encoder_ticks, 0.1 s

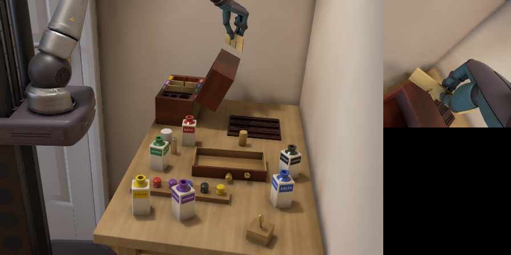R joints -53 32 -31 73 12 39 2, 603 340 288, 7 -2 -100, 92 38 6, 0, tips 15 38 123, 23 53 125, 6 52 125, -11 43 56, -22 41 51. Torso joints 665. Base. Camera 443 -1123 667, 1 89 -45, 100 0 3
1444,2415,1697,2876,2188,2491,2070,0,15,38,123,23,53,125,6,52,125,-11,43,56,-22,41,51,665,0,0,2048

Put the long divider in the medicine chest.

1228,2364,1541,2988,2056,2499,2330,0,17,53,118,21,45,122,5,44,121,-11,44,55,-21,42,51,665,0,0,2048
